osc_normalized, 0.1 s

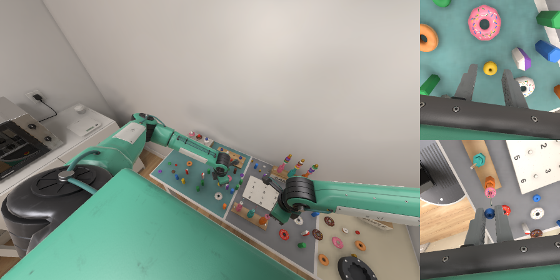R 382 -108 186, 0 0 -100, 98 -22 0, 15. L 461 164 33, 1 0 -100, -68 -73 0, 37. Base. Camera 124 39 789, 58 33 -75, 49 -87 0

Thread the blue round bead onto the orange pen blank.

[0.008, 0.009, -0.011, 0.000, 0.000, 0.000, 0.85, 0.000, -0.002, 0.001, 0.000, 0.000, 0.000, 0.33, 0.000, 0.000, 0.000]
